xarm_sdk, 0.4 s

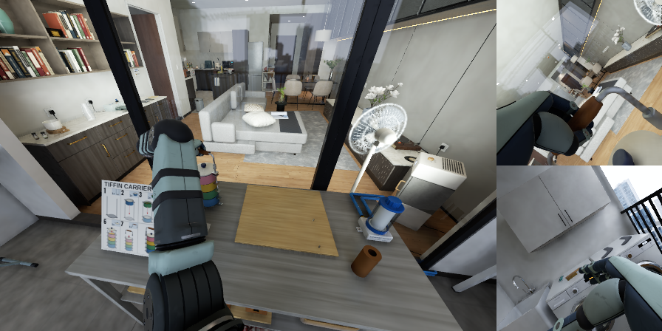R 301 -587 340, 98 20 -6, 21 -97 10, 81, tips 13 -10 103, 18 89 104, 3 90 105, -11 90 102. L 299 763 304, 43 30 -85, -72 -46 -52, 0, tips 13 -35 102, 21 -42 104, 4 -36 102, -9 -37 47. Base. Head 56 34. Camera 100 74 700, 46 69 -56, 83 -56 0
right.set_servo_cartesian([300.8, -587.1, 340.1, 124.0, -83.4, 67.8])
right.set_gripper_position(850)
right.move_thumb(12.5, -10.4, 103.3)
right.move_index(17.8, 89.0, 104.3)
right.move_middle(3.3, 89.6, 105.3)
right.move_ring(-10.6, 89.9, 102.2)
left.set_servo_cartesian([299.3, 762.7, 303.7, -148.5, 1.0, -56.7])
left.set_gripper_position(0)
left.move_thumb(13.0, -35.2, 101.8)
left.move_index(21.1, -42.1, 103.9)
left.move_middle(4.5, -35.5, 101.7)
left.move_ring(-8.7, -36.9, 46.9)
base.move(0.0, 0.0, 0.0)
head.move(56.2, 34.2)

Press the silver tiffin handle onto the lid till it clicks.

right.set_servo_cartesian([300.6, -587.3, 340.1, 124.6, -83.5, 67.2])
left.set_servo_cartesian([299.7, 762.8, 301.5, -148.5, 1.0, -56.7])
left.move_thumb(12.4, -57.6, 90.3)
left.move_index(17.5, -33.0, 100.4)
left.move_middle(3.5, -25.0, 94.3)
left.move_ring(-8.6, -36.8, 46.8)
base.move(0.0, 0.1, 0.0)
